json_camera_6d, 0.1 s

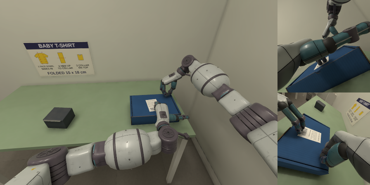R 201 9 857, 0 82 57, -100 -6 8, 0, tips 22 50 152, 30 64 154, 6 63 154. L 123 121 744, -6 16 98, 6 99 -16, 32, tips 156 -24 52, 30 -77 155, 6 -77 155. Base. Head -5 35. Camera 1382, 0 -82 -57
{"right": {"position": [0.201, 0.009, 0.857], "rotation": [-0.100, 0.565, -0.819, -0.995, -0.058, 0.081], "gripper": 0.000, "thumb": [0.022, 0.050, 0.152], "index": [0.030, 0.064, 0.154], "middle": [0.006, 0.063, 0.154]}, "left": {"position": [0.123, 0.121, 0.744], "rotation": [0.996, -0.047, 0.072, 0.058, 0.986, -0.159], "gripper": 0.032, "thumb": [0.156, -0.024, 0.052], "index": [0.030, -0.077, 0.155], "middle": [0.006, -0.077, 0.155]}, "base": [0.000, 0.000, 0.000], "head": [-0.088, 0.609]}

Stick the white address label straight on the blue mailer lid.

{"right": {"position": [0.210, 0.011, 0.865], "rotation": [-0.100, 0.567, -0.818, -0.995, -0.055, 0.083], "gripper": 0.000, "thumb": [0.022, 0.055, 0.151], "index": [0.030, 0.060, 0.153], "middle": [0.006, 0.062, 0.154]}, "left": {"position": [0.135, 0.121, 0.745], "rotation": [0.996, -0.047, 0.071, 0.057, 0.986, -0.156], "gripper": 0.032, "thumb": [0.155, -0.024, 0.052], "index": [0.030, -0.076, 0.155], "middle": [0.006, -0.077, 0.155]}, "base": [0.000, 0.000, 0.000], "head": [-0.088, 0.609]}
